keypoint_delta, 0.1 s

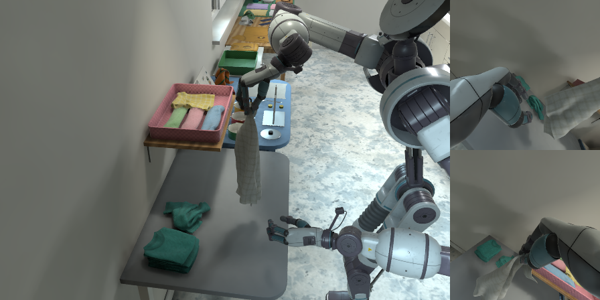R 76 624 1184, -17 98 -11, -98 -18 0, 0, tips 21 49 154, 30 64 155, 6 61 154. L 179 973 991, -51 26 82, 85 1 53, 32, tips 21 -32 153, 30 -85 155, 6 -85 155. Base. Camera 1892, -1 56 83, 100 1 0

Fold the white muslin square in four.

R500500499t505534485i499476488m500492495 L500500500496500497504500502t500500500i500501500m500500500 B500500500
